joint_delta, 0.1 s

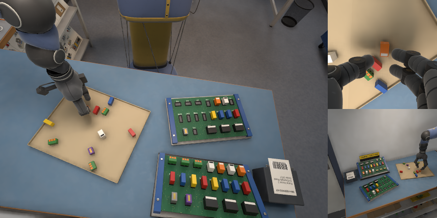R joints 126 49 -129 119 -70 15 -44, 667 -324 72, 0 0 -100, -95 -31 0, 27, tips 0 -26 177, 15 25 179, -15 24 178. Torso joints 593. Camera 986 -112 657, -42 13 -90, 12 99 9

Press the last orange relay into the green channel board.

R497508499500495489487499t500500500i500500500m500500500
